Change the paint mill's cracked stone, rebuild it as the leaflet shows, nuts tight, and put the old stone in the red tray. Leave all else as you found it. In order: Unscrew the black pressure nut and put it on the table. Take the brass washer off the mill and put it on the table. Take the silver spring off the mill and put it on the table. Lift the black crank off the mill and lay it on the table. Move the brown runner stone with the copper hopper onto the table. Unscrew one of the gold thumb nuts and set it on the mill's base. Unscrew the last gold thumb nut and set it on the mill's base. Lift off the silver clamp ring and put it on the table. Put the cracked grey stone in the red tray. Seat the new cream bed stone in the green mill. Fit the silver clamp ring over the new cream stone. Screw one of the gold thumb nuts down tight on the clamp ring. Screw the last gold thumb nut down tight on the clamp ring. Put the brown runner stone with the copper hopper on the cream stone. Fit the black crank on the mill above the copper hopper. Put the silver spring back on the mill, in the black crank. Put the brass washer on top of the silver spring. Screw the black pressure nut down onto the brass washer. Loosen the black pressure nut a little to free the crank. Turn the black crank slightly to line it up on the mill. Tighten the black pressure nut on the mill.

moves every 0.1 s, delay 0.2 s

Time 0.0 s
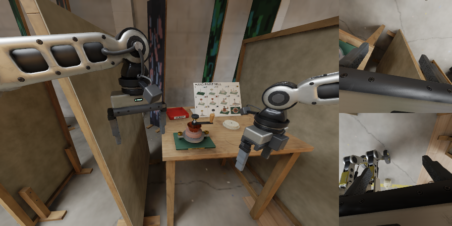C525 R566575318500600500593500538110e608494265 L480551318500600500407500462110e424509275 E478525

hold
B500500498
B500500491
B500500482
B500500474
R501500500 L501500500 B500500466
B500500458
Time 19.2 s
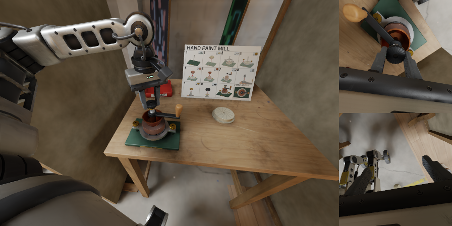C542 R610569243500600500591500458110e600488176 L484565331500600500424500435036e413520320 E525542

L501500500500441500500
L501500500500441500500
L501500500500440500500e500496499
L501500500500440500500
L501500501500440500500
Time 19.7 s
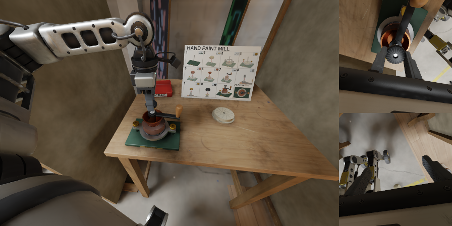C542 R610569243500600500591500458110e600488176 L484565331500600500526500403036e413518319 E525542

L501500501500440500500e499493498
L501500501500440500500
L501500501500440500500
L501500501500440500500
L501500501500441500500e501495499
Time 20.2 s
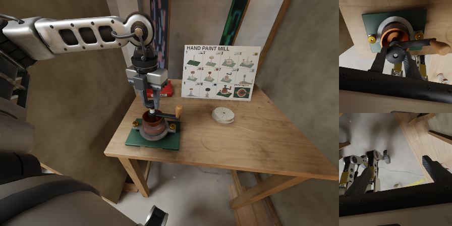C542 R610569243500600500591500458110e600488176 L484565331500600500598500482036e413516319 E525542

L500500501500441500500
L500500501500440500500
L500500501500440500500e501493498
L500500501500450500500
L500500501500468500500
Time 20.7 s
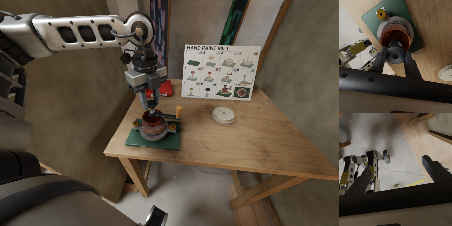C542 R610569243500600500591500458110e600488176 L484565331500600500559500580036e413513318 E525542

L500500501500485500500
L500500501500495500500
hold
hold
L500500501500500500512
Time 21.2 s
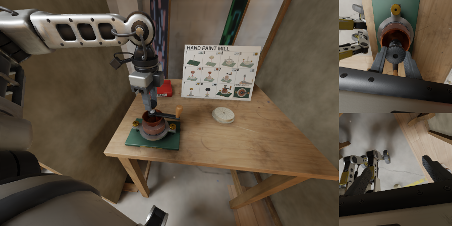C542 R610569243500600500591500458110e599488176 L484565331500600500532500595036e413512318 E525542

hold
L500500500
hold
L500500499500514500500
L500500500500538500500
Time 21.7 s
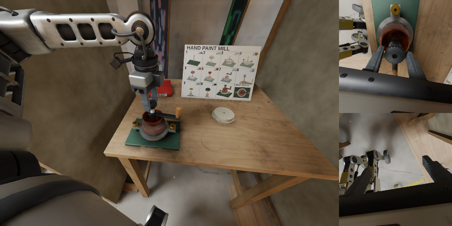C542 R610569243500600500591500458110e599488176 L484565331500600500532500595048e413512318 E525542

L500500500500554500500
L500500500500558500500e500503501
L500500500500559500500
L500500500500560500500
L500501500500560500500
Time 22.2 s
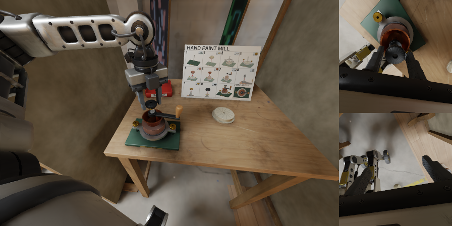C542 R610569243500600500591500458110e599488176 L484565331500600500595500531048e413514319 E525542

L500500500500560500500e499501500
L500500500500560500500
L500500500500560500500
L500500500500559500500
L500500500500559500500
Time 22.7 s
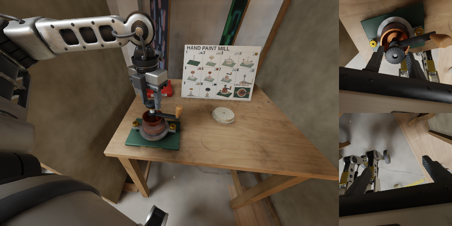C542 R610569243500600500591500458110e599488176 L484565331500600500569500427048e413517319 E525542

L500500500500560500500e498502500
L500500500500560500500
L500500500500559500500
L500500500500559500500
L500500500500560500500e500504501
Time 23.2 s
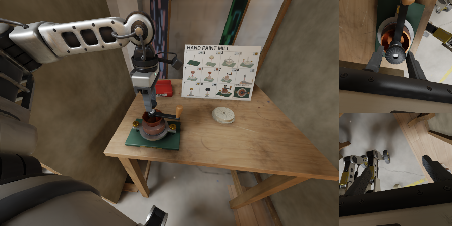C542 R610569243500600500591500458110e599488176 L484565331500600500465500406048e413519320 E525542

L500500500500560500500
L500500500499560500500e501502501
L500500500499559500500
L500500500500559500500
L500501500500560500500
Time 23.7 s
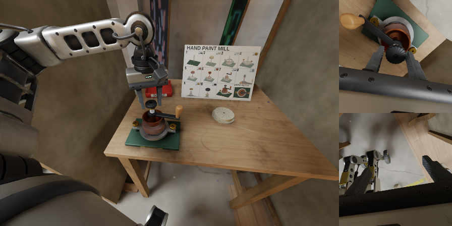C542 R610569243500600500591500458110e600488176 L484565331500600499400500491048e413521320 E525542

L500500500500560500500e502501501
L500500500500560500500
L500500500501549500500
L500500500500531500500
L500500500500515500476
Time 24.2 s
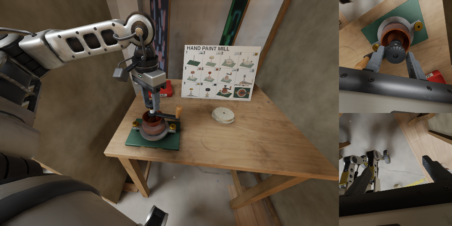C542 R610569243500600500591500458110e600488176 L484565331500600500444500583048e414523321 E525542

L500500500500505500500
hold
hold
L500500500500487500500
L500500500500463500500e500496499
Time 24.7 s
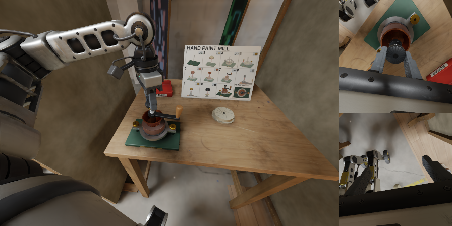C542 R610569243500600500591500458110e600488176 L484565331500600500456500590036e414524321 E525542

L500500500500446500500
L500500500500441500500
L500500500500440500500e500495499
L500500500500440500500
L500500500500440500500
